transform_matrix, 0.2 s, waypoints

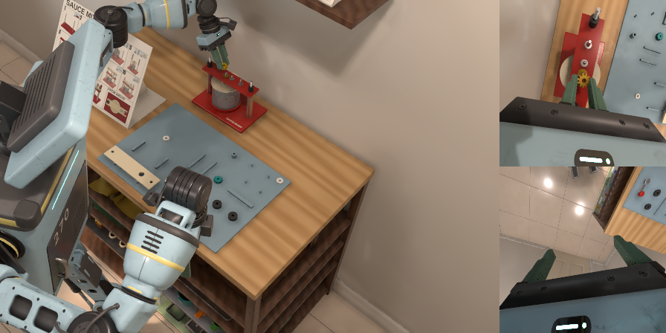R 417 -112 398, 0 1 -100, 0 100 1, 110. L 336 735 184, 35 -23 -91, -51 -86 2, 20. Base. Camera 581 -732 1450, -5 63 -77, 99 15 5
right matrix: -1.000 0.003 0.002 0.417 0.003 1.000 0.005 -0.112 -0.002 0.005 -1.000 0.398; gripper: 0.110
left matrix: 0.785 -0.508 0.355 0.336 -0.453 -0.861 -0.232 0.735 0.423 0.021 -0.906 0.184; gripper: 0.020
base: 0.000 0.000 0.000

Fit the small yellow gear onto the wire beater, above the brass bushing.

right matrix: -1.000 0.003 0.000 0.418 0.003 1.000 0.002 -0.112 0.000 0.002 -1.000 0.398
left matrix: 0.803 -0.505 0.316 0.342 -0.423 -0.857 -0.295 0.732 0.420 0.104 -0.902 0.180; gripper: 0.011
base: -0.001 0.000 0.000
